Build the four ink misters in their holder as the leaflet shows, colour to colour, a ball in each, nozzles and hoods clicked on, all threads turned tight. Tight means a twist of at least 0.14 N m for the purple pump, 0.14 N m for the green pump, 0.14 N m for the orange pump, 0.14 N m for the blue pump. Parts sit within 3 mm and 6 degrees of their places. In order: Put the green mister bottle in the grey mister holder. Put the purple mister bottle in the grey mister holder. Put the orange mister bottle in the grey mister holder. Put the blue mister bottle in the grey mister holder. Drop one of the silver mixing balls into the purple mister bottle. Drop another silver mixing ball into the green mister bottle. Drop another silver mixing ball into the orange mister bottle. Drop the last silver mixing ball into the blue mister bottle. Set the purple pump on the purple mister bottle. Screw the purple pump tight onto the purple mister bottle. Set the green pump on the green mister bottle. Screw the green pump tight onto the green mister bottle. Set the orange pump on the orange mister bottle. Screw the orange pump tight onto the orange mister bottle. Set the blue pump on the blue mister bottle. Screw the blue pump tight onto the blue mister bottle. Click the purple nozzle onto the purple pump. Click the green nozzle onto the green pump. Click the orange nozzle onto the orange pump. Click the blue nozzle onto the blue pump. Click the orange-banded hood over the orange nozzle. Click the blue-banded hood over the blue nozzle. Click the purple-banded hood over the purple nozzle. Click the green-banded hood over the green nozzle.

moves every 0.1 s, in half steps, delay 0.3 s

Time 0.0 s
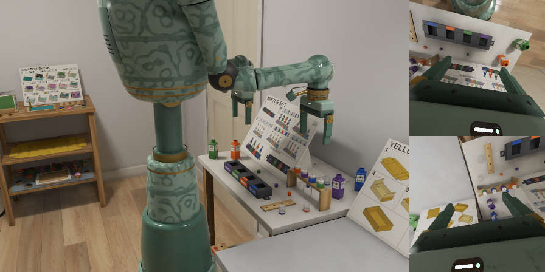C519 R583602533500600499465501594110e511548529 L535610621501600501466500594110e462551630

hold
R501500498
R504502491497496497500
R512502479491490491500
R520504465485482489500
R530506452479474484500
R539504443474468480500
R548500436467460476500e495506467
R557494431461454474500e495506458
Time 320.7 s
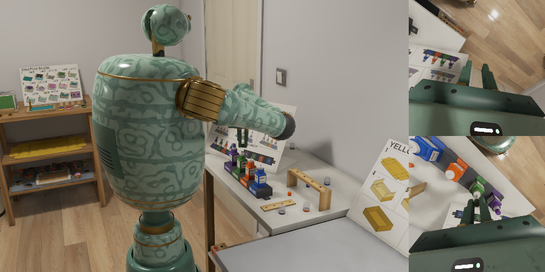C519 R534637607500600500404500529012e558592540 L481628682500600499432500573024e408567677

hold
R498508496501502498500
R495518491
R496516492
R498510496
R500504500
R500504500
hold
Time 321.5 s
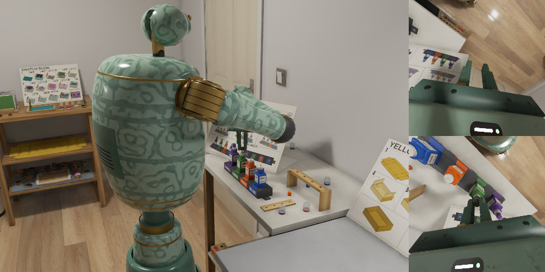C519 R533640606500600500404500530012e558594539 L481628682500600499432500573024e408567677

R500504500
R500508500
R500512500
R498514499
R500514497
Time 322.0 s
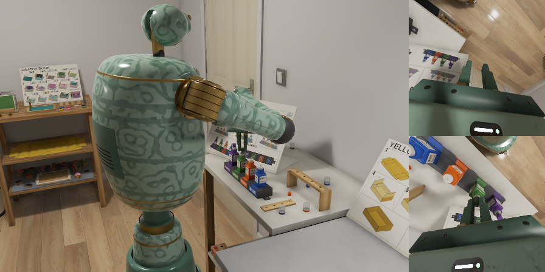C519 R533641606501600500404500529012e557595539 L481628682500600500432500573024e408567677

R501514498
hold
R500504500
R498500499
R498498499
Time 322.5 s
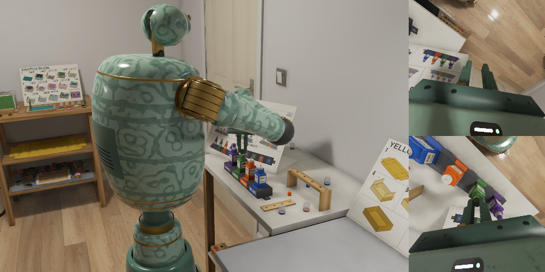C519 R533642606501600500404500529012e557596539 L481628682500600499432500573024e409567677

hold
hold
R500500500500500500519
hold
hold
hold
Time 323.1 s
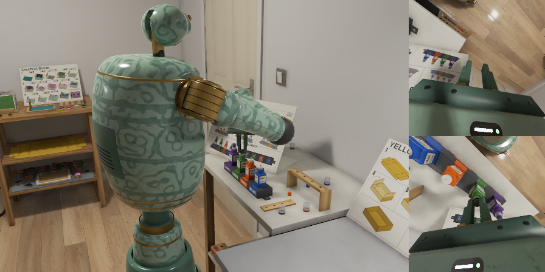C519 R533642606501600500404500529027e557596539 L481628682500600500432500573024e408567677

R498494499
R500478497
R504462495
R513454487500508500500e519472493
R526456472500514500500
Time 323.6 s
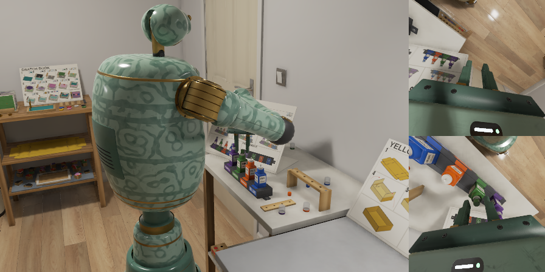C519 R533641606501600500404500529031e558594539 L481628682500600499432500573024e408567677

R545472455500520500500
R564490439499524502500
R573508431499526502500e531504416
R573520431500526500500e521514416
R572530432500526500500e513518415
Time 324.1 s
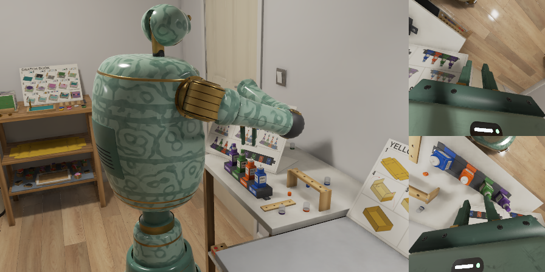C519 R543632597501600500410500543031e565588529 L481628682500600499432501573024e408567677

R569538432500526500500e507520420
R566544436499528502500e500522425
R564552439499528502500
R560560443500526500500
R552566450501524498500
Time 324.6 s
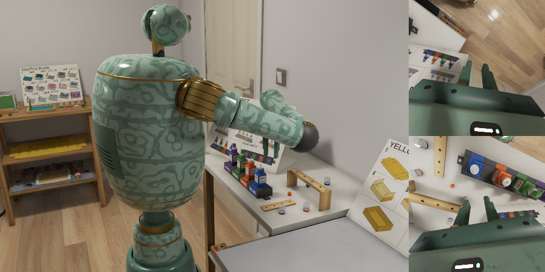C519 R563642577500600500425499566031e568593507 L481628682500600499432501573024e408567677

R540568461500522500500
R527564473500520500500
R513548487500514497500
R504528495500508497500
hold
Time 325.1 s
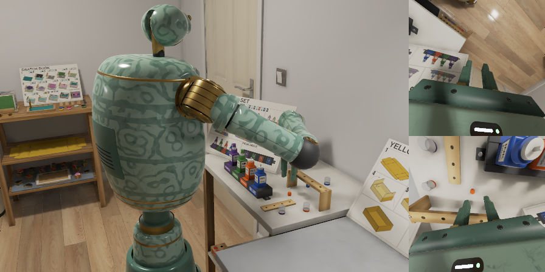C519 R574658567499600500439499579031e564599495 L481628682500600500432500573024e408567677

R500502500
hold
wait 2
R495518496
R492536491
R494538492
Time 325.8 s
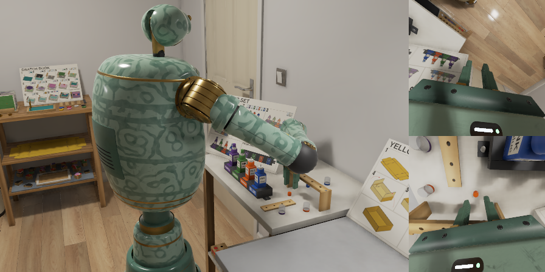C519 R574662566500600500441500581031e563601495 L481628682500600499432500573024e408567677

R498528496
R500520500
R500510500
R500504500
hold
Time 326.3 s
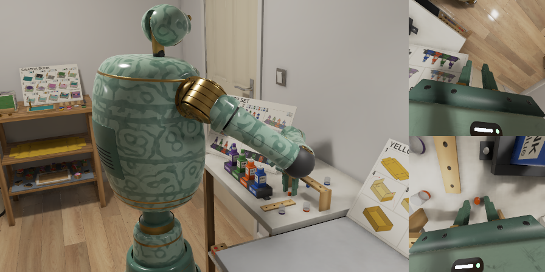C519 R573670565500600500441500581031e561605495 L481628682500600499432500573024e408567677

hold
hold
R498500499500500500468
hold
hold
hold
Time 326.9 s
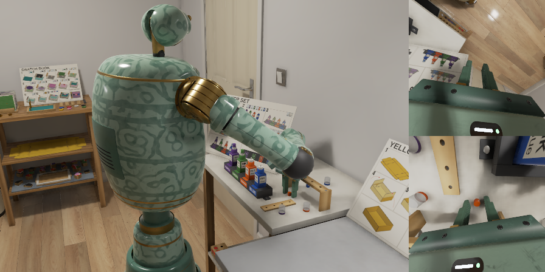C519 R573671565500600500441500581020e561605495 L481628682500600499432500573024e408567677

R500492500
R500482500
R499458502500494500500
R495430503500486500500
R484410510500480500500
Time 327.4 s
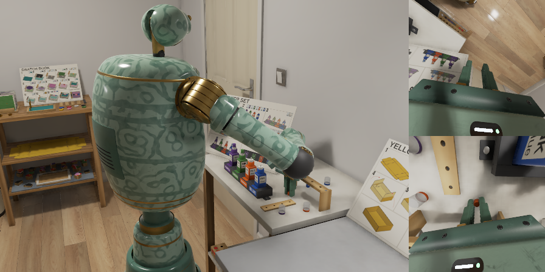C519 R573668565500600500441500581013e561604495 L481628682500600499432500573024e408567677

R471402520499476502500
R455406533499472502500
R439416543499472502500e517470548
R428432549500472500500
R420448559500472500500
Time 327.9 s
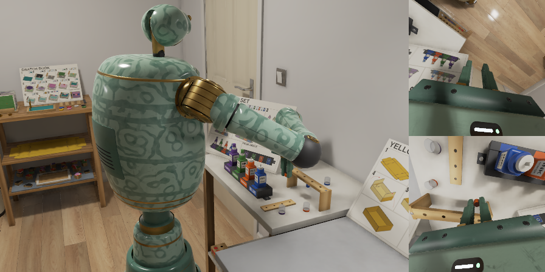C519 R566645571500600501426500567013e567595497 L481628682500600500432500573024e408567677

R415466562499474502500
R416482560499476502500e489496585
R432498550500478500500e484510567
R453510534500484500500e481516544
R475512518502492501500e488514521
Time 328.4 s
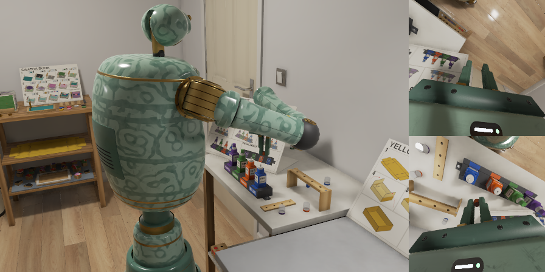C519 R547635585500600500413500549013e568590517 L481628682500600499432500573024e409567677

hold
R497502500
hold
hold
hold
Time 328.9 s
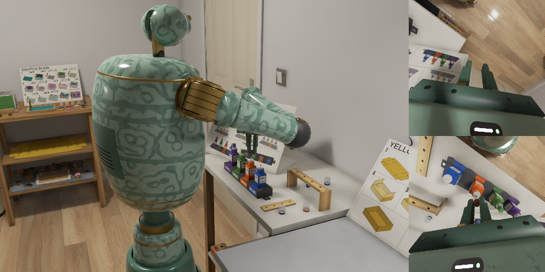C519 R541637590499600500409499542013e566592523 L481628682500600500432500573024e409568677

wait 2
R497510495501500498500
R495518491
R495516493
R497510497
R498506499
hold
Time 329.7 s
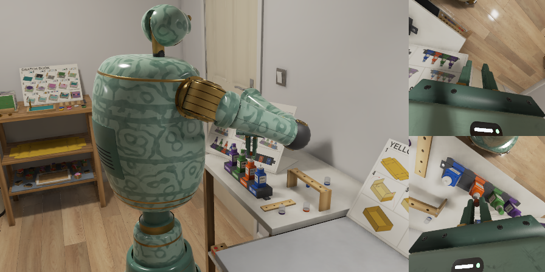C519 R540639589500600501409500542013e565595522 L481628682500600499432500573024e408568677

R500502500
R500504500
R498508499
R498512499
R498514499
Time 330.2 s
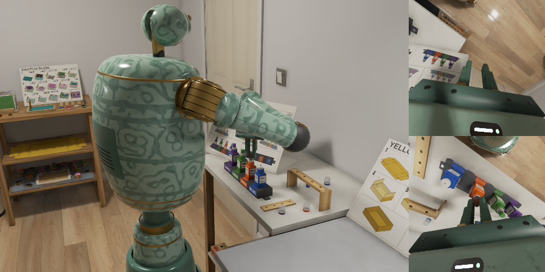C519 R540641589500600501409500542013e565595521 L481628682500600500432500573024e408567677

R500514500
R500514500500500500500
hold
R498504499
R500500497
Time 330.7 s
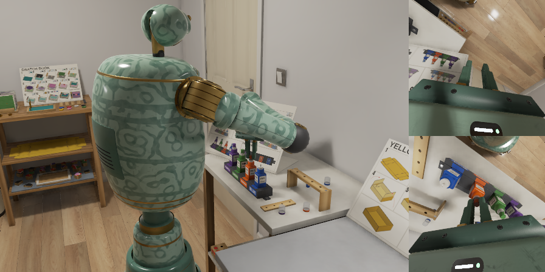C519 R540643589500600501409500542013e564596521 L481628682500600500432500573024e409568677

hold
hold
R498498499
hold
hold
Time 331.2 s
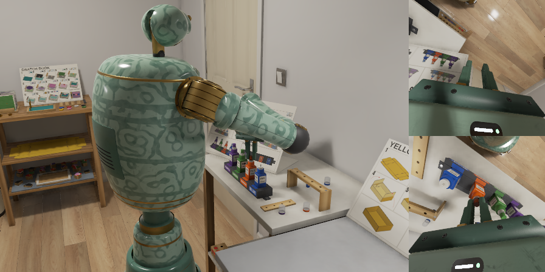C519 R540642589500600501409500542013e564596521 L481628682500600499432500573024e408568677

hold
R500500500500500500519
hold
hold
hold
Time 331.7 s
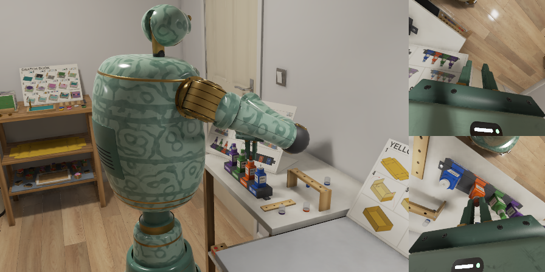C519 R540642589500600501409500542017e564596521 L481628682500600500432500573024e408567677

hold
R498488499
R498470499
R504446508500484500500e511468515
R511424522500462500500e511456527
R522418542500446500500e505454544
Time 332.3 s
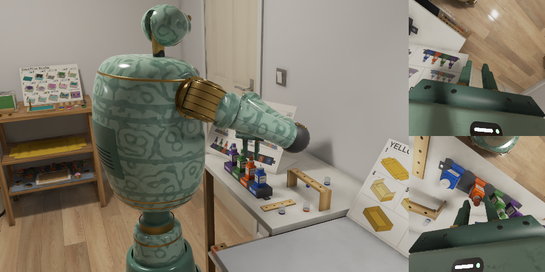C519 R540638589500600501409500541032e565594522 L481628682500600499432500573024e408568677

R537428562498440499500e495460556
R548442574498438499500e483472564
R558454577500440500500e475484565
R569468573501440498500e469490563
R580480569501438498500e469484560
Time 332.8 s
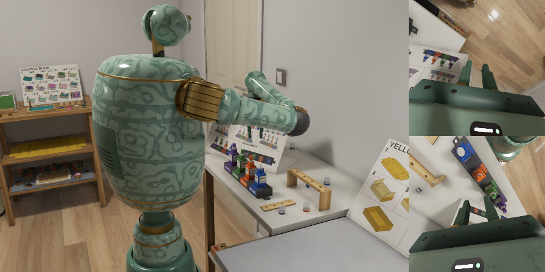C519 R550620604499600501400499491032e565584534 L481628682500600500432500573024e408567677

R590494548501438496500
R599508525501438496500
R599524494503438497500
R592538462503440497500
R579550439501440496500
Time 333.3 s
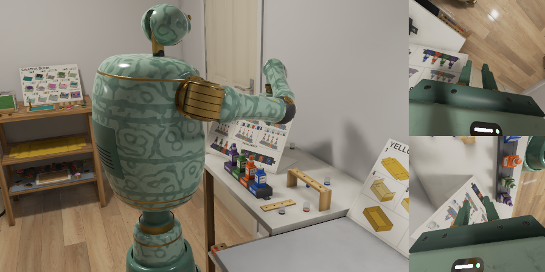C519 R570617616499600500418499443032e558581548 L481628682500600499432500573024e409567677

R566558427501438496500
R551562423500438497500
R542568421500440497500
R534574424500440497500
R525580432501440498500
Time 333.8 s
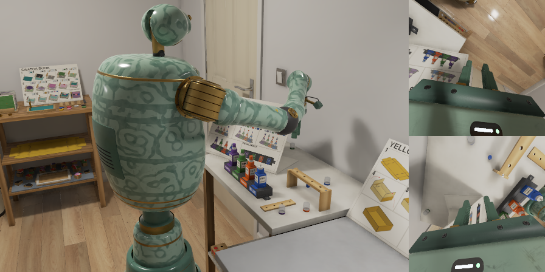C519 R589630601499600500462500407032e561590537 L481628682500600499432501573024e408567677

R519586443500440500500
R514590455498442499500
R507578472500452497500
R503558484501464498500
R501536493501478498500
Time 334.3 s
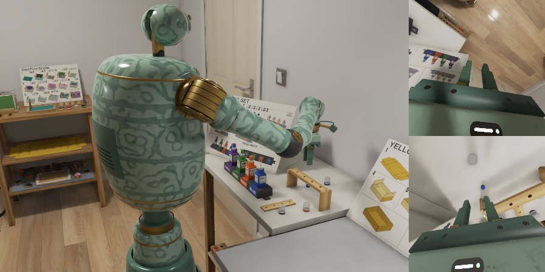C519 R596654584500600500521500402032e559603523 L481628682500600499432501573024e408567677

R500520497500488500500
R500510500500494500500
hold
hold
hold
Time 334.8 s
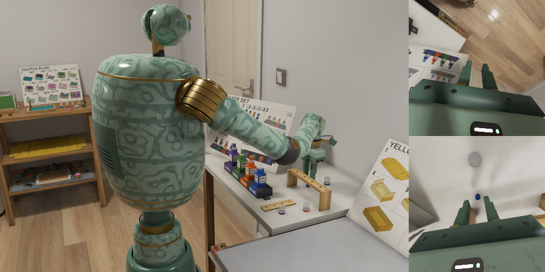C519 R596662582500600500536500407032e558606522 L481628682500600499432500573024e408567677

hold
R495518496
R495536493
R497538495
R497528497
R498518499
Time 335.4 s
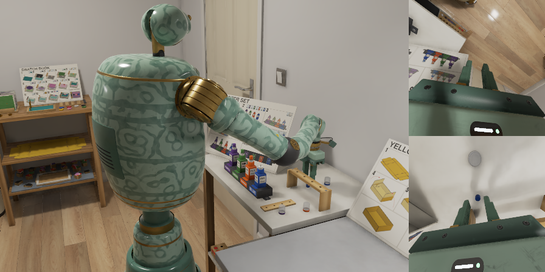C519 R595666582500600500536500407032e557607521 L481628682500600499432500573024e409567677

R500512500
hold
hold
R497498500
hold
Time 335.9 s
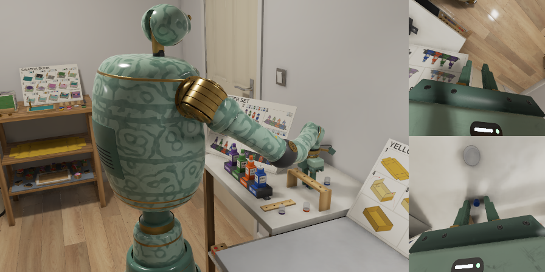C519 R595671581500600500536500407032e556608522 L481628682500600499432500573024e408567677

hold
R500500500500500500468
hold
R500498500
hold
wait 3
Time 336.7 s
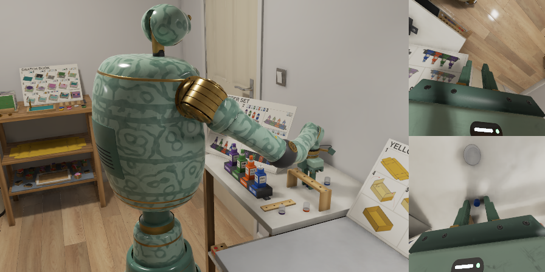C519 R595671581500600500536500407032e556609522 L481628682500600499432500573024e408567677

hold
R498498499
R498488499
R498472499500502500500
R498446499500514500500
R494422498500526500500
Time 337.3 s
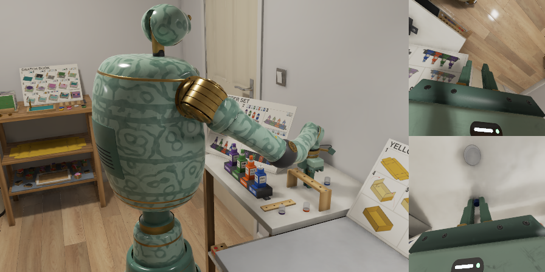C519 R595670581500600500536500407012e556609521 L481628682500600499432500573024e408567677

R487406494500534500500
R475400492499538502500
R464402491499540502500
R451406490499540502500
R435420488499538504500
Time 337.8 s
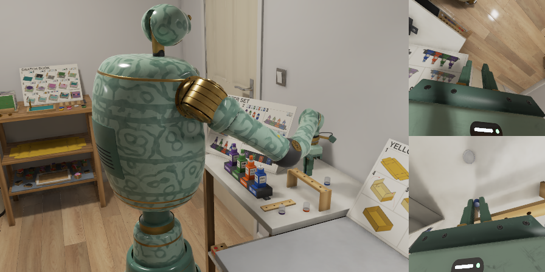C519 R593652581501600501517501401012e560605517 L481628682500600499432500573024e409567677

R420432483499540504500
R410450480499540504500
R403468479499540504500
R397488477499540504500e512478479
R397506477499540502500e503494487
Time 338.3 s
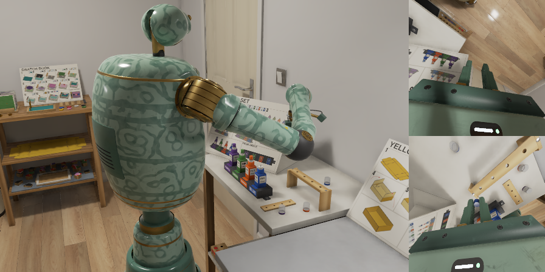C519 R577630578501600501480501402012e567594508 L481628682500600499432501573024e409567677

R410526480499536502500
R427540484500532503500
R455542491500524503500
R478532495500516503500
R493516499
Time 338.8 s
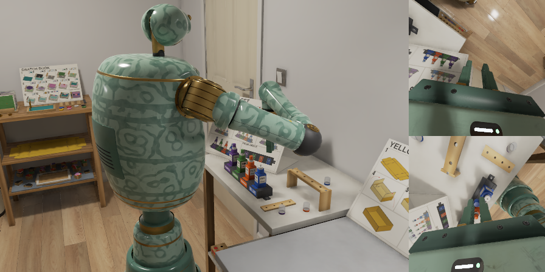C519 R552631573501600500448501415012e568593505 L481628682500600499432501573024e409567677

R498506499500502500500
hold
hold
hold
hold
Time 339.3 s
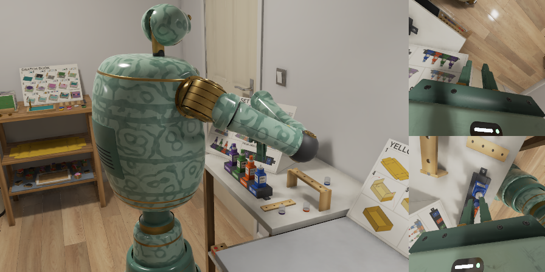C519 R547637572500600500440500420012e566596504 L481628682500600499432500573024e409567677

hold
R495508496
R494516492
R495516493
R498510496
R500504500
R500502500
R500502500
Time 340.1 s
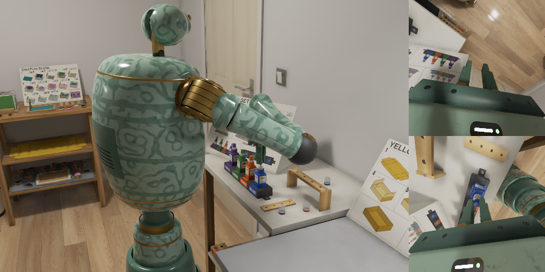C519 R547640571500600500440500420012e565598503 L481628682500600499432500573024e408567677

R498504499
R498508499
R500512500
R500514500
R500514500
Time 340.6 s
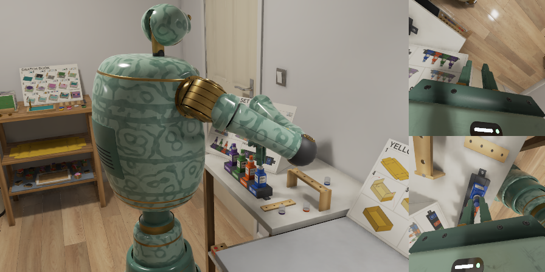C519 R547641571500600500440500420012e565599503 L481628682500600500432500573024e408567677

R498514499
hold
R498504499
R500500500
hold
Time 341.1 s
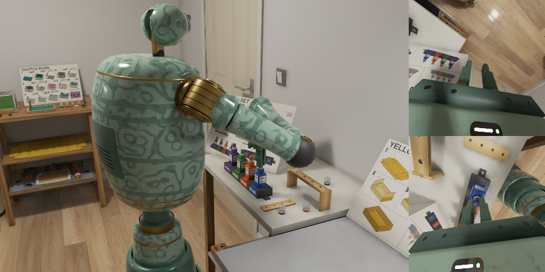C519 R546642571500600501440501420012e564600503 L481628682500600499432500573024e409567677

hold
R498500499
hold
R500500500500500500529
hold
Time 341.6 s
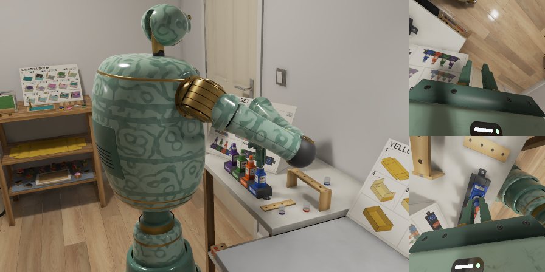C519 R546642571500600500440500420012e564600503 L481628682500600499432500573024e409567677

hold
hold
R500496497
R500480497
R501466498e512482505
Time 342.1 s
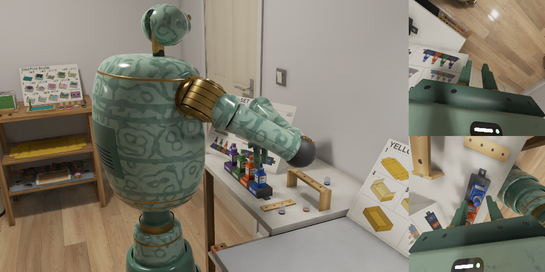C519 R547642571500600500440500420041e564600503 L481628682500600499432500573024e408567677

R510466490500496500500
R525476476500490500500
R546490457499484502500
R560502443499480502500
R569512435500478500500e484508425
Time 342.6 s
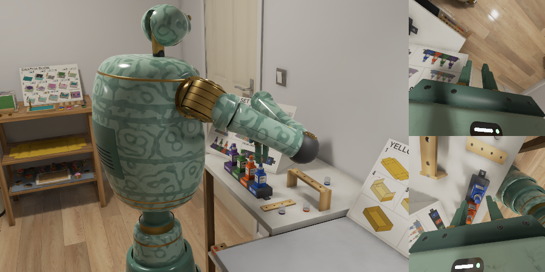C519 R550636568500600501444501417041e567596500 L481628682500600499432501573024e408567677

R573520433500476497500
R572528435498476499500
R572534435498476499500
R568542437500476500500
R563550443501476498500
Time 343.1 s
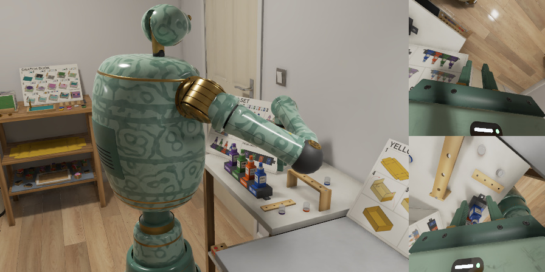C519 R569641551499600500463500407041e563597482 L481628682500600499432501573024e408567677

R551558454500478497500e472526471
R534558468500480497500
R517548483498486499500
R508530494498492499500
R501514498
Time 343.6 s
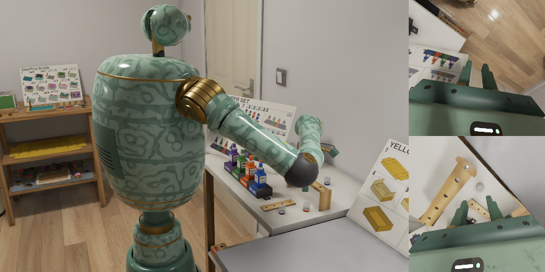C519 R582655538499600500482500402041e556601472 L481628682500600500432500573024e408568677

hold
hold
hold
hold
R496510499
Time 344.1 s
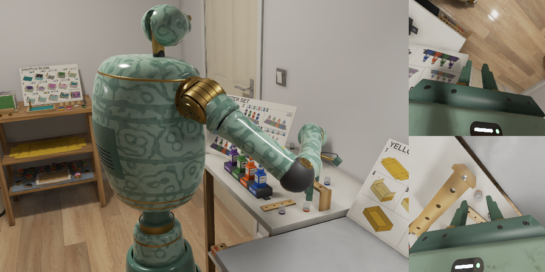C519 R583657538500600500484500401041e555603472 L481628682500600500432500573024e408568677

R493520496
R494524495
R495522496
R497522497
R498522499
R500522500
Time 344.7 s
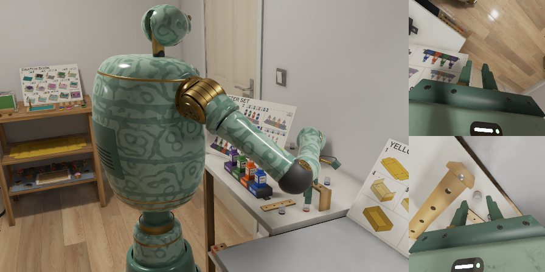C519 R581661537500600500484500401041e553605471 L481628682500600499432500573024e408568677

R500522500
R500518500
R500510500
R500504500
hold
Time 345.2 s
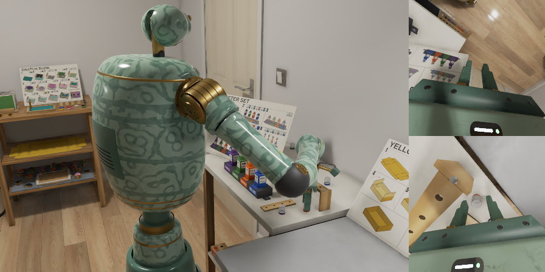C519 R581668537500600500484500401041e551608472 L481628682500600500432500573024e408568677

hold
hold
R498498499500500500460
R498498499500500500460
R500500500500500500470
hold
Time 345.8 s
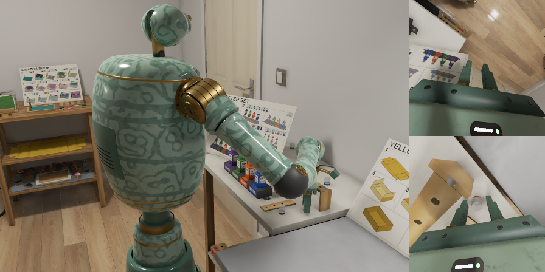C519 R581668537500600500484500401030e551608472 L481628682500600499432500573024e408568677

R500494500
R498482499
R499458502
R494430508
R485410518
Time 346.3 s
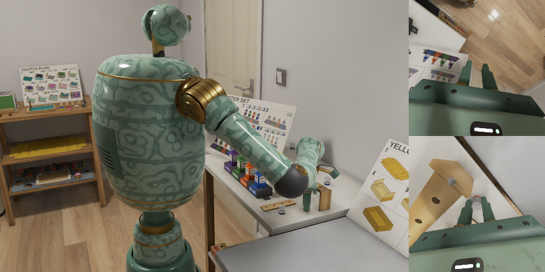C519 R581666537500600500484500401021e552607472 L481628682500600499432500573024e408568677

R470402533502500501500e528470516
R460408548
R450420560
R443432572
R436446580
